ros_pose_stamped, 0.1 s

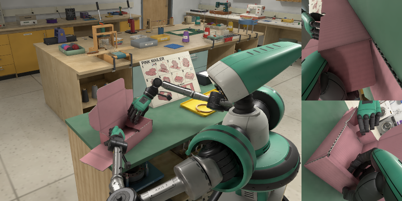R 618 -109 48, 29 9 -95, -4 100 8, 29, tips 15 27 123, 21 70 125, 4 71 125, -13 69 122, -28 72 109. L 626 107 38, 88 -3 -47, -1 100 -8, 0, tips 18 -37 108, 19 -51 107, 6 -45 63, -10 -43 56, -22 -42 50. Base. Camera -133 835 734, 52 -74 -43, -82 -58 0
right_pose: {position: {x: 0.6184, y: -0.1086, z: 0.0478}, orientation: {x: -0.016, y: 0.988, z: 0.041, w: 0.146}}
right_gripper: {position: 0.0293}
right_thumb: {thumb_x: 0.0151, thumb_y: 0.0266, thumb_z: 0.1232}
right_index: {index_x: 0.0213, index_y: 0.0705, index_z: 0.1246}
right_middle: {middle_x: 0.0038, middle_y: 0.0714, middle_z: 0.1246}
right_ring: {ring_x: -0.0128, ring_y: 0.0694, ring_z: 0.1219}
right_little: {little_x: -0.0276, little_y: 0.0715, little_z: 0.1094}
left_pose: {position: {x: 0.6265, y: 0.1073, z: 0.0382}, orientation: {x: -0.024, y: 0.857, z: -0.033, w: 0.514}}
left_gripper: {position: 0.0000}
left_thumb: {thumb_x: 0.0177, thumb_y: -0.0373, thumb_z: 0.1078}
left_index: {index_x: 0.0193, index_y: -0.0510, index_z: 0.1074}
left_middle: {middle_x: 0.0062, middle_y: -0.0447, middle_z: 0.0629}
left_ring: {ring_x: -0.0100, ring_y: -0.0433, ring_z: 0.0557}
left_little: {little_x: -0.0219, little_y: -0.0418, little_z: 0.0504}
base: {forward: 0.0000, left: 0.0000, turn_left: 0.000}

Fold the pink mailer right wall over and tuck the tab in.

right_pose: {position: {x: 0.6206, y: -0.1099, z: 0.0424}, orientation: {x: -0.017, y: 0.974, z: 0.033, w: 0.222}}
right_gripper: {position: 0.0151}
right_thumb: {thumb_x: 0.0161, thumb_y: 0.0364, thumb_z: 0.1212}
right_index: {index_x: 0.0207, index_y: 0.0630, index_z: 0.1236}
right_middle: {middle_x: 0.0037, middle_y: 0.0686, middle_z: 0.1240}
right_ring: {ring_x: -0.0128, ring_y: 0.0670, ring_z: 0.1219}
right_little: {little_x: -0.0276, little_y: 0.0693, little_z: 0.1094}
left_pose: {position: {x: 0.6286, y: 0.1099, z: 0.0281}, orientation: {x: -0.022, y: 0.850, z: -0.031, w: 0.525}}
left_gripper: {position: 0.0006}
left_thumb: {thumb_x: 0.0210, thumb_y: -0.0576, thumb_z: 0.0937}
left_index: {index_x: 0.0234, index_y: -0.0346, index_z: 0.0949}
left_middle: {middle_x: 0.0062, middle_y: -0.0447, middle_z: 0.0631}
left_ring: {ring_x: -0.0101, ring_y: -0.0435, ring_z: 0.0556}
left_little: {little_x: -0.0215, little_y: -0.0418, little_z: 0.0503}
